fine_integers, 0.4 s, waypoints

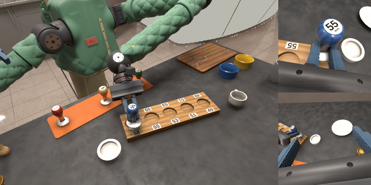R 525 -537 332, 87 21 -44, 23 -97 -1, 110. L 723 -261 92, 73 -40 -54, -48 -88 0, 17. Camera 1020 -499 528, -56 51 -65, 71 71 -5
52501,-53697,33157,-25468,-2865,-15798,11000,72278,-26076,9232,24891,-6425,13522,1746

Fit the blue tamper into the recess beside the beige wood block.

52504,-53657,33127,-25465,-2870,-15808,11000,73005,-18529,8128,25538,-5172,13969,0
